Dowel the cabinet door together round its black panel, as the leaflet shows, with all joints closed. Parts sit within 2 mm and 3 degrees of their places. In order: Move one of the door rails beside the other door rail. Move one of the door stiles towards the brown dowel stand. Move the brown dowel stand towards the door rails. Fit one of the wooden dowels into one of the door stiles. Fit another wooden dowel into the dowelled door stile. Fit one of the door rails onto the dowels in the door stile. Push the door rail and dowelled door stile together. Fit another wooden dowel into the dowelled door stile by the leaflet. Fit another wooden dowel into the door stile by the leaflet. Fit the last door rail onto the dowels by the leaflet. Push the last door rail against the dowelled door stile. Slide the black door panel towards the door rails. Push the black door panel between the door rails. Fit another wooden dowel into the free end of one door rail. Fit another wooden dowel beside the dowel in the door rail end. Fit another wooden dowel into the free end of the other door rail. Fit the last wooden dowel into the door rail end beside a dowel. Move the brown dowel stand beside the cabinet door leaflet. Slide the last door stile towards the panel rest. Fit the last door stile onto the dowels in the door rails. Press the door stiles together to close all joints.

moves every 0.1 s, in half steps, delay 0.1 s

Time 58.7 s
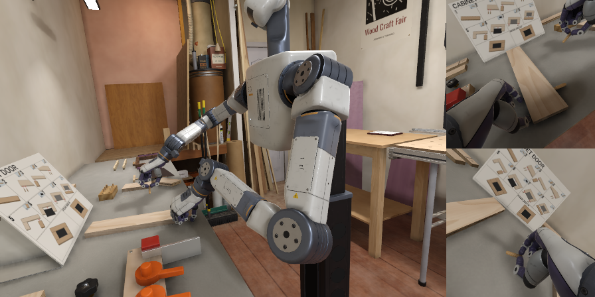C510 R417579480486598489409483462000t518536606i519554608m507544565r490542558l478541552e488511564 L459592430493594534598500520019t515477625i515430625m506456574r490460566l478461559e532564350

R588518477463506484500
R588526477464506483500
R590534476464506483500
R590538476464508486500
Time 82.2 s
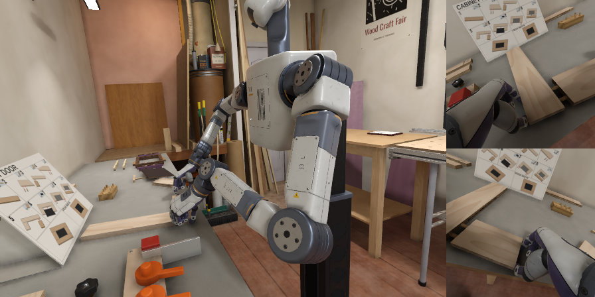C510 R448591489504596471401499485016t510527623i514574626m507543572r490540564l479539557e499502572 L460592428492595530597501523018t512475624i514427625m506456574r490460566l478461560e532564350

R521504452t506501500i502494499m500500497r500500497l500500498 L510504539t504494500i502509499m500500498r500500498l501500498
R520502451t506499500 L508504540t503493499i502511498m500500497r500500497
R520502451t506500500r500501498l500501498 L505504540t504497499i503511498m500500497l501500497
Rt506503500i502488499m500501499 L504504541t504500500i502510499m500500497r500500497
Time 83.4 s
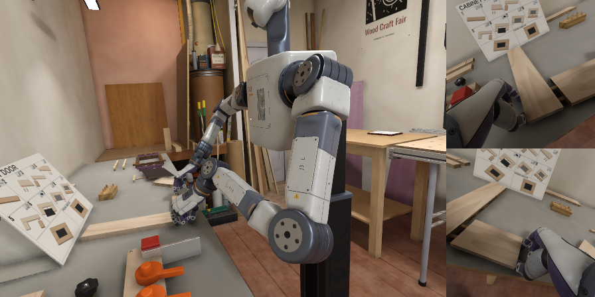C510 R448591488503595470401499486011t510533622i514574625m507544565r490542558l479541552e499503572 L460592428491595530597501524013t512468623i513425625m506456567r491460559l479460554e533564350

R507502496t505487503i501499500r500499507l500499504 L505502504t504512502m500500506
R502502506t506488502i502499500m499500505 L506502494t504511501m500500502r500500504
R498502516t507491501r500500502l500500502 L504502485t504509501i502503500m500500502r500500502
R496502519r500500501 L502502482t503507501i501503500r500500502
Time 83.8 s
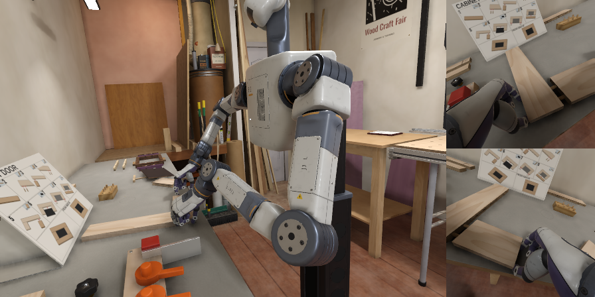C510 R449592489506594467402500482023t514520624i515573625m506543574r490540565l479540557e500500572 L461592427493594533598500520023t515479624i515426625m506457573r490460565l478461559e534563347

R496498519 L502502484i500501500
R497478514t498502500i499500500l500500501 Lm500500501
R498458511t497503500 Lt499500500
R497454507t498504500 L499500498t498499499
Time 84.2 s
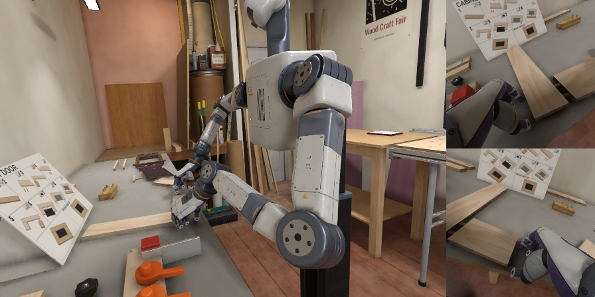C510 R448587493507594467402500481025t516518625i515573625m506543574r490540566l479539559e501494573 L461592425494594533598500519027t518484625i515427625m506457574r490460566l478461560e535562345

R498468504t499502500 Lt498498499i500499500
R499484503 Lt498497499
Lt499497500
R500500500 Lt499497500i500504500
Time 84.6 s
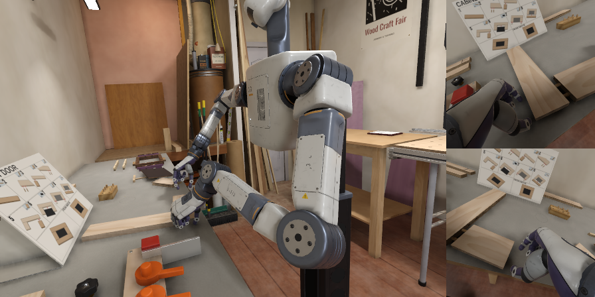C510 R448583494507594467402500481023t515520625i515573625m506543574r490540566l479539559e502490574 L461592424494594533598500519025t516482624i515427625m506457574r490460566l478461560e535562345

Lt500493499i500509498m500500498r500500498l501500498
Lt500499500i500499500m499500500r500501500l501500500
Rt500499500i500502500 L500502500r500500501
Rt500493501i500510501 Lm500500501r500500501l500500501
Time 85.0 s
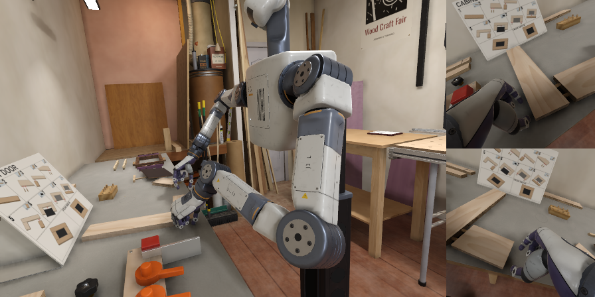C510 R448583494507594467402500481023t515520625i515573625m506543574r490540566l479539559e502490574 L461592424494594533598500519019t515478624i516430625m506457574r490460565l479461559e535562345

Rt500481501i500520501
Rt500475500i500527499
Rt500476498 Lt499502501
Rt500485497i500512497 Lt499503501
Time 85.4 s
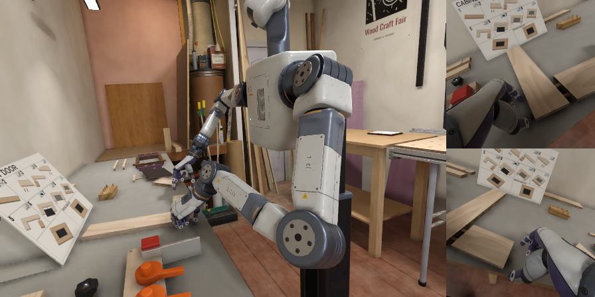C510 R448583494507594467402500481063t515495625i515602625m506544575r490540566l479539559e502490574 L461592424494594533598500519021t515478624i516426625m506457574r490460566l479461560e535562345

hold
Ri500503499
Lt499503500
R485496503505498504500t500511501i500488501 L488502493t500497500i500502500
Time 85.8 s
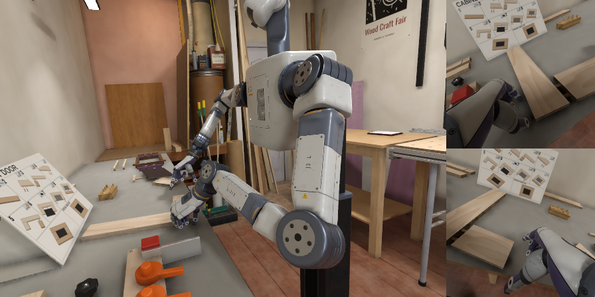C510 R448583494507594467402500481071t515488623i515605624m506544575r490540566l479539559e502490574 L461592424494594533598500519022t515479625i516427625m506457574r490460566l479461560e535562345

R460486505514496507500i500489501 L464502483500498500500t500490498i500509498m500500498r500500498l500500499e480490492
R435478508524494510500t500513500i500487500 L432502474t501481495i502516496m500500497r500500497l501500497e464484493
R417472510531492510500t500510495i500487488 L406502474t501479494i502519495m500500497r500500497e448482501
R411474512533490514500t500511489i500486483 L393500478t499507502i499495502m500500502r500500502l500500501e441480509
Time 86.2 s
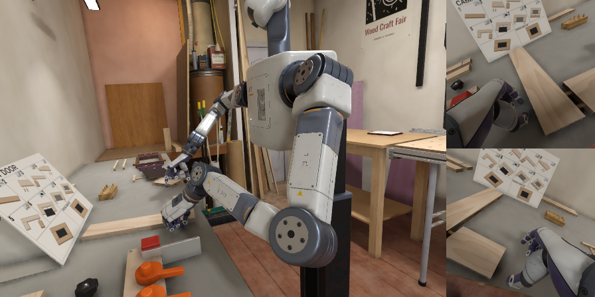C510 R436579496502598481403497477047t515504623i515587623m506544575r490540566l479539559e500495573 L449592420494594533598500520000t516463621i517442622m506457571r490460563l479461557e528559344

R409476511534490515500t501512484i501489485 L389498478501498502500t499514504m500500502r500500502e437478514
R411482512534490515500t501510487i502490493e463554477 L392498479m500500502r500500502e436476516
R411490512536490514500t501513492i501490498e457554471 L391500477t499506501m500500501r500500501
R409496511536492514500t501510497i502488500 L391502477500500500500t499503500
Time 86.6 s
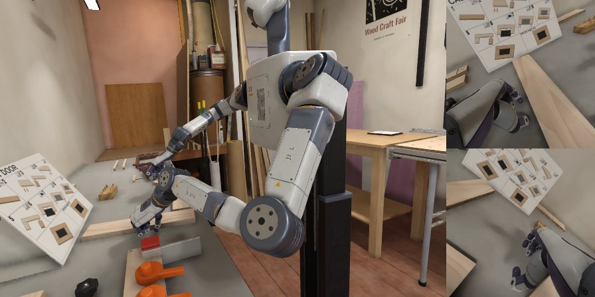C510 R415575500491599509405494468022t516520607i517570608m506544575r490540566l479539559e493505569 L424592416493594534598500520019t515478625i515431626m506457574r490460566l478461559e515554347

R407500512534492515500t501512499i500495500 L388502477i500499500
R409502511534490515500i501495500 L388502477
R410502513534490515500i500496500 L391502477t499498499
R410502513534490515500t500499500i500499499 L397502480
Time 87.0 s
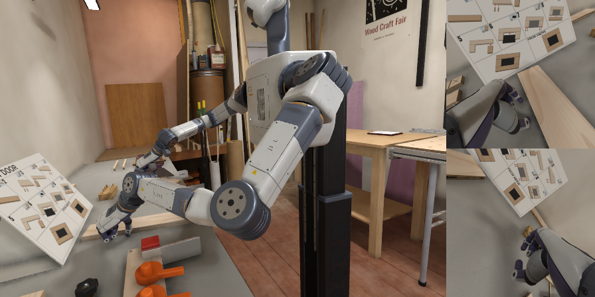C510 R396575503480593531408494460009t517530606i518564608m506543574r490540566l479539559e483516560 L401592411494594534598499520020t515479624i515430625m506457574r490460566l478461559e501547355

R410502513534492515500t500499499i501494498m500500498r500500499l500500499 L411500483t499497500
R411504512534492515500t501500500i500499500m501500500r500501500l500499500 L436500490
R409506511534490515500t501503499i501495499m500500499r500500499 L461500502i499499500
R410508513534490515500t501510496i501492496m500500497r500500497l501500498e456518450 L484500508
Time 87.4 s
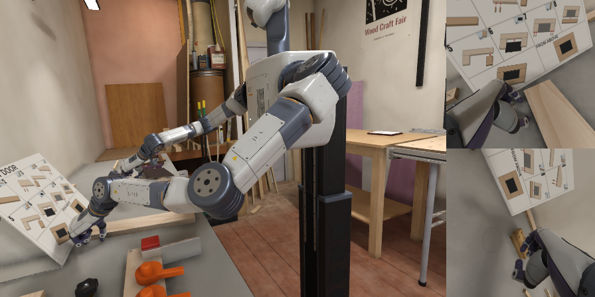C510 R379575506471583549411496454008t518530606i518562607m506543574r490540566l478539559e474522550 L390592410494594534598499520019t514477625i515430625m506457574r490460566l478461559e492541363

R411512514536490517500t500501500i500501500m500500501r500500501l501500500 L494502506t501499500
R412512513534490515500 Lt501500500
R416516511532490515500m500500502r500500502
R427512510526492514500
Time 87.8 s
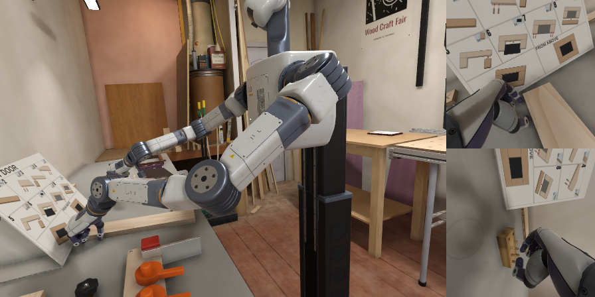C510 R361577509460566564415499448006t518532606i518562607m506543574r490540566l479539559e466526539 L389592410493594534598500520019t515477625i515430625m506457574r490460566l478461559e492541364

R451510509519494511500
R475506505512496507500
R489504502
hold
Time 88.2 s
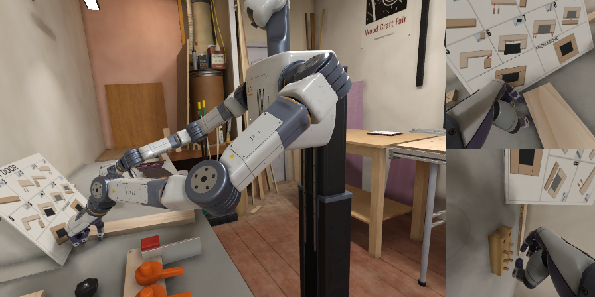C510 R354578511455557569416500446007t518531606i518562607m506543574r490540566l479539559e463527534 L389592411493594534598500520019t515477625i515430625m506457574r490460566l478461559e492541364

hold
Lt500500499
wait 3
Lt500500501
hold
Li501500500
hold
hold
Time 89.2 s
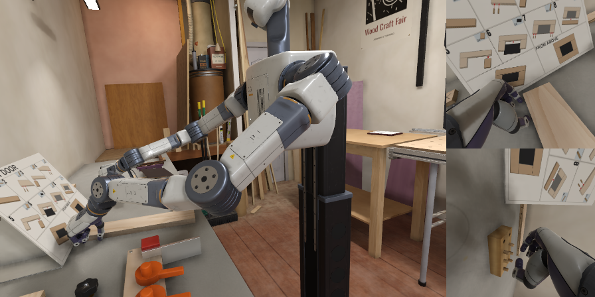C510 R354578511455557569416500445007t518531606i518562607m506543574r490540566l479539559e463527534 L389592411493594534598500520018t515476624i516430625m506457574r490460566l478461559e492541364

R498514501
R498528501499500498500 Li499500500
R500534500
R500528500
R500524500
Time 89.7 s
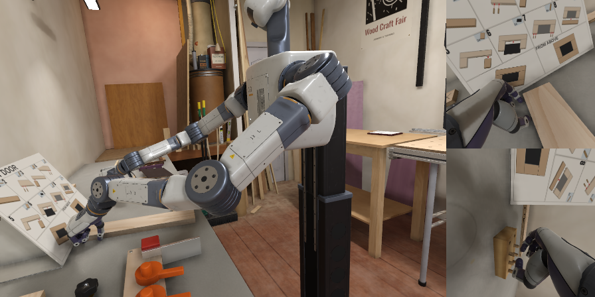C510 R354583511456558569416500446007t518531606i518562607m506543574r490540566l479539559e463530532 L389592411493594534598500520018t515476625i515430625m506457574r490460566l478461559e492541364

R500518500 Lt499501500
R500510500
hold
hold
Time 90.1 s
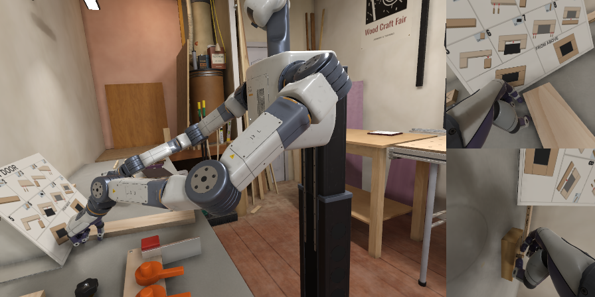C510 R354586511456558569416500445007t518531606i518562607m506543574r490540566l479539559e463531531 L389592411493594534598500520018t515477624i515430625m506457574r490460566l478461559e492541364

Rt499505500i500496500
hold
Rt500504500i500496500
Ri500495500
Rt500501500
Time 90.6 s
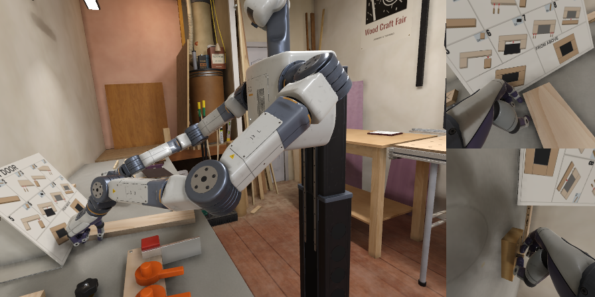C510 R354586511456558569416500445000t517536606i518559608m506543574r490540566l479539559e463531531 L389592411493594534598500520018t515477624i515430625m506457574r490460566l478461559e492541364

Rt500497500i501495500
Ri501495500
Rt500499500i500499500
Rt500504498i500498498m500500499r500500498l500501499
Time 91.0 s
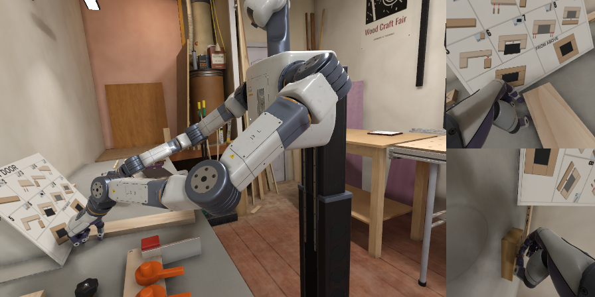C510 R354586511456558569416500445000t517534606i519553608m506543574r490540566l479539559e463531531 L389592411493594534598500520018t515477624i515430625m506457574r490460566l478461559e492541364

Rt500506498i500498498m500500497r500500497l500500497
R500492500
R500476500t501504499m500500497r500500497l501500497
R498460501i501496498m500500497r500500497 Lt499502500
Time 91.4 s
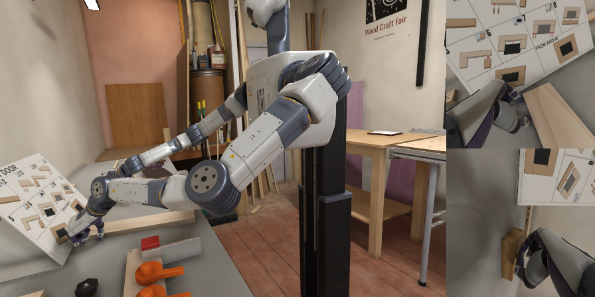C510 R354585511456558569416500446000t517535606i519554608m506543571r490540563l479539557e463530532 L389592411493594534598500520018t515477624i515430625m506457574r490460566l478461559e492541364

R497454499m500500497l501501498e496476515
R503460491493502497500m500500497r500500497l500501498e495476513
R509474474483504492500
R514490459473506489500t500504498m500500497r499501498l500501498
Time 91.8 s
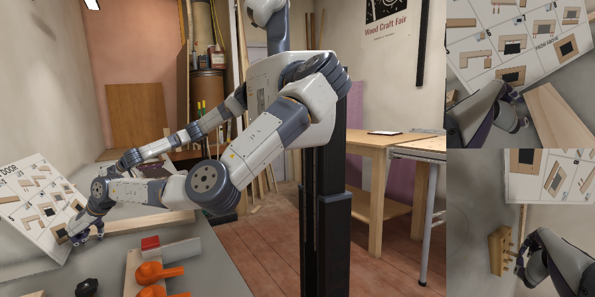C510 R355577510457560567416500446000t518536606i519554608m506543567r491540560l479540554e462526534 L389592411493594534598500520019t515477624i515430625m506457574r490460566l478461559e492541364

R514500452467508486500 Lt500501500
R516508448466508485500
R517508447466506485500m500501499r500501499l500501500
R519508446464506486500
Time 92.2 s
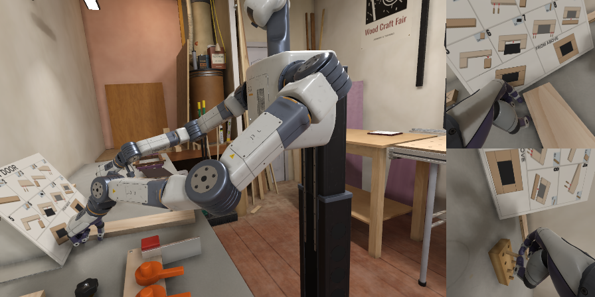C510 R358578500466578553413496451000t517536606i519554608m506543565r490541558l479541552e462526533 L389592411493594534598500520019t515477624i515430625m506457574r490460566l478461559e492541364

R518504452463508484500
R518502452464508486500
R517500450464506486500
R517500450466506485500
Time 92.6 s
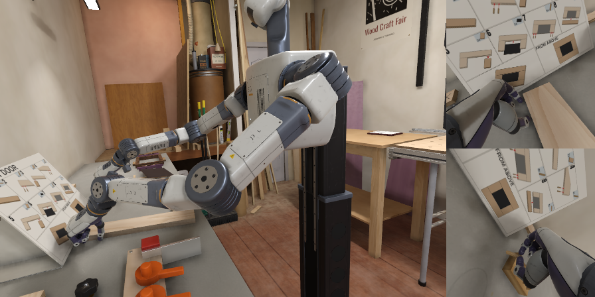C510 R362579488477592533410493457000t517536606i519554608m506544564r490542558l478542552e462528531 L389592411493594534598500520019t515477624i515430625m506457574r490460566l478461559e492541364

R515498451464508483500
R517498450463508484500
R517500450463506484500e499504496 Lt499500500
R517500450464506486500
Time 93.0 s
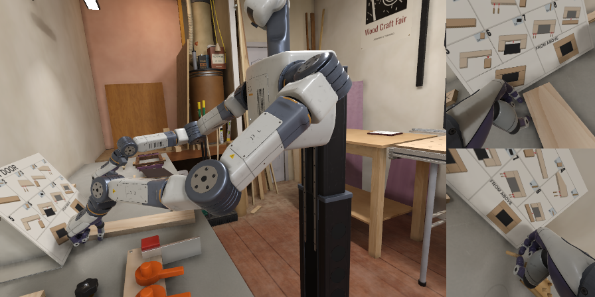C510 R366579477489599509407493463000t517536606i519554608m506544564r490542558l478542552e461529530 L389592411493594534598500520019t515477624i515430625m506457574r490460566l478461559e492541364

R518502452464508486500
R518506452464508486500
R516510453466506485500
R516518453466506485500
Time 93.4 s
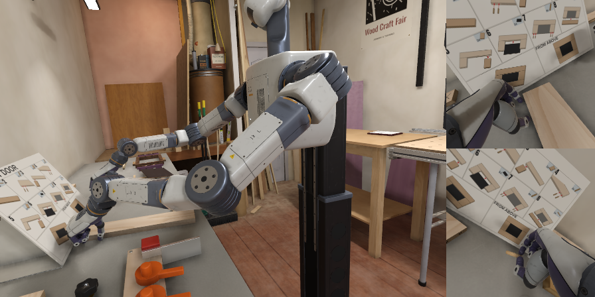C510 R371580465500598481405494471000t517536606i519554608m506544564r490542558l478542552e462532528 L389592411493594534598500520019t515477624i515430625m506457574r490460566l478461559e492541364

R519530449463506484500
R519538449463508484500
R519542449464508486500
R516542453468508488500
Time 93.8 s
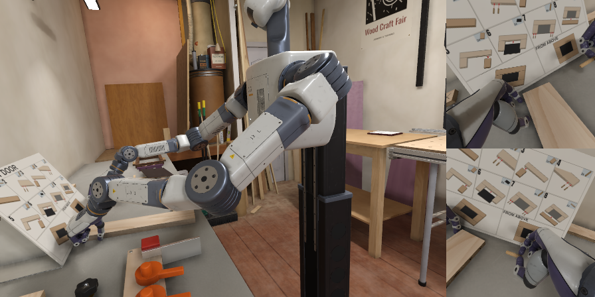C510 R374585455508591459403497476000t517536606i519554608m506544564r490542558l478542552e464538523 L389592411493594534598500521019t515477624i515430625m506457574r490460566l478461559e492541364

R515542458472506490500 Lt500500501
R512540468480504492500
R508534476
R503522486
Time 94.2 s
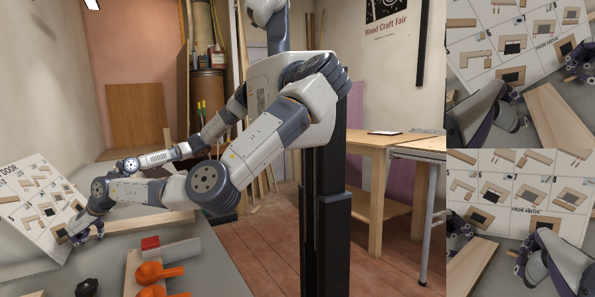C510 R377593446512582444402500480000t517536606i519554608m506544564r490542558l478542552e467544518 L389592411493594534598500521018t515477625i515430625m506457574r490460566l478461559e492541364

hold
hold
Lt500500499
hold
hold
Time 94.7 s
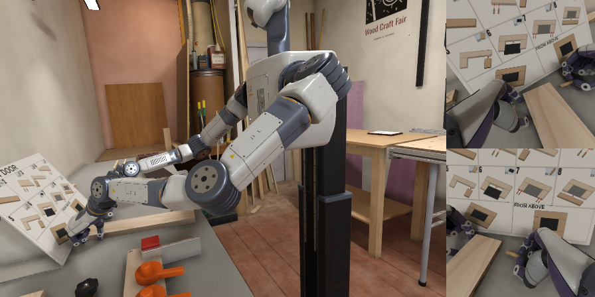C510 R377595445512582444402500480000t517536606i519554608m506544564r490542558l478542552e467544517 L389592411493594534598500520019t515477624i515430625m506457574r490460566l478461559e492541364

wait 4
R500500493500498500500 L498500501
R502498484503496501500 L499500503
R501498480503496501500 L498500504t499500500
R500498483503496501500
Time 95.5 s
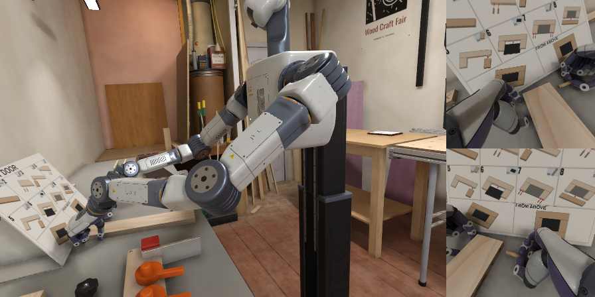C510 R378595443513582445402500478000t517536606i519554608m506544564r490542558l478542552e466544516 L389592411493594534598500520019t515477624i515430625m506457574r490460566l478461559e492541364

R502500489
R502500492 L499500503t500500501
R502500492
R502500492
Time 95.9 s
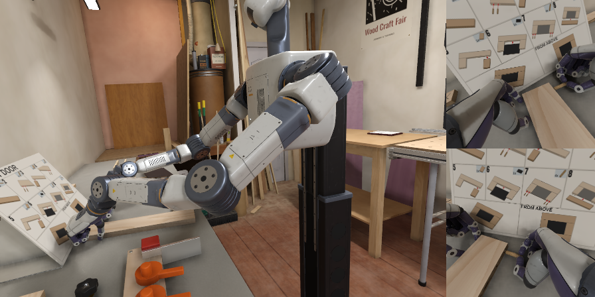C510 R378595441513583446403500477000t517536606i519554608m506544564r490542558l478542552e465544515 L389592411493594534598500520019t514477625i515430625m506457574r490460566l478461559e491541364

R503500491 L498502501t501500500
R503502491 L499502503
R502502489 L499502506
R501502490 L499502506
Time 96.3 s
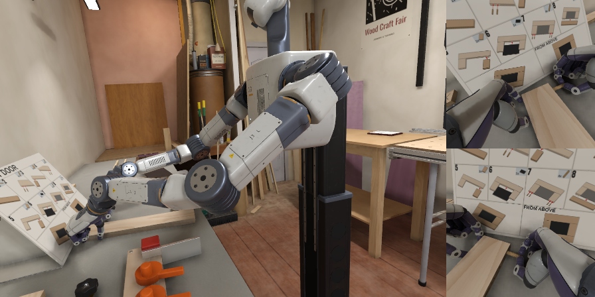C510 R378595439513583445403500477000t517536606i519554608m506544564r490542558l478542552e465544514 L389592412493594534598500520018t515477625i515430625m506457574r490460566l478461559e491541365

R501500490
Rt501503499i500498499
R499500498t501501500i500499500 L500502500
R499502503t500499500i500501500 L501502497t502500499e500496493
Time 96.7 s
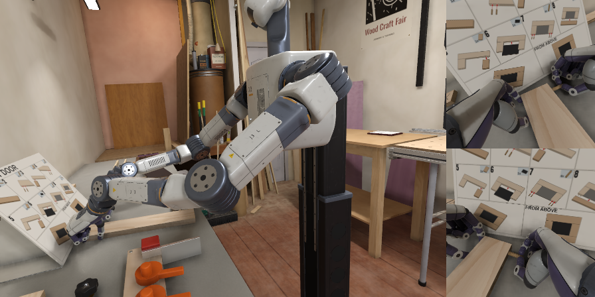C510 R379595438513583446403500477000t517535606i519554608m506544564r490542558l478542552e465544514 L389592412493594533598500521018t514477625i515430625m506457574r490460566l478461559e491541365

R499502506t500497500i500504500 L501502494
R497502507t500494500i500506500 L500502493
Ri499507500m500499504r500500502l500499502
Rt500499500i499505500m500500506l501498505 Lt499500501
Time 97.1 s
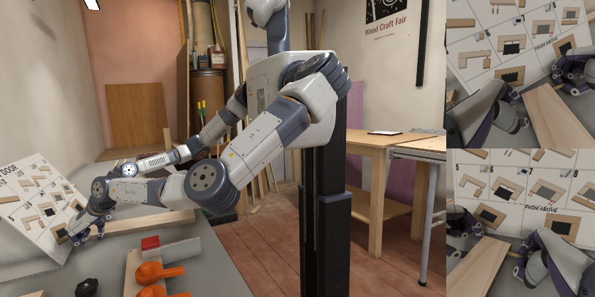C510 R378595439513583445403500477006t517530606i519559608m506544565r490542558l478541553e465544514 L389592411493594534598500520018t516477624i515430625m506457574r490460566l478461559e491540364

Rm500500506r500499506 Li500499500
Rm500500506l500500503
R500500500r500499505l500500502
R501488504r500500502l500500502
